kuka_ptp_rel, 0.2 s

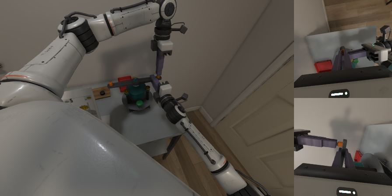R joints 40 -4 -67 79 -21 -16 146, 529 284 1021, 58 81 0, 0 0 -100, 13. L joints 99 39 -87 75 95 -100 -3, 549 258 1061, 0 0 -100, -65 -76 0, 9. Torso joints 396. Base. Head 35 48. Camera 135 45 1364, 55 38 -74, 57 -82 0

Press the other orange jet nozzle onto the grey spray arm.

R: GRIP(0.3)
L: PTP_REL {A1 -0.02, A2 -0.05, A3 -0.01, A4 -0.11, A5 -0.02, A6 0.01, A7 -0.06}
L: GRIP(0.0)
